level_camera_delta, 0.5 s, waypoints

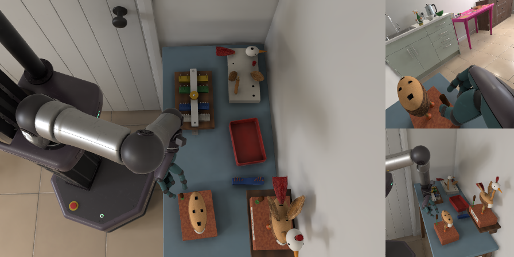R -50 1235 189, 51 59 -63, -78 0 -63, 17, tips 16 25 124, 15 70 126, 7 44 68, -10 41 60, -22 40 54. Base. Camera 2178, 0 95 31, 100 0 0

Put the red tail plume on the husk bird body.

R501474550506475510501t500498500i500500500m499500506r500500504l501500504
